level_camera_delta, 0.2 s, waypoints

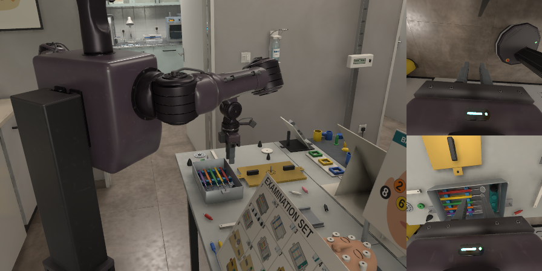R 91 581 1175, -1 100 1, 20 1 -98, 33. L -322 545 1359, -1 100 0, 19 1 -98, 24. Base. Camera 709, -1 38 93, 100 3 0

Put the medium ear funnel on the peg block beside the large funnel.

R502500500 L502500500499501500500 B511552500
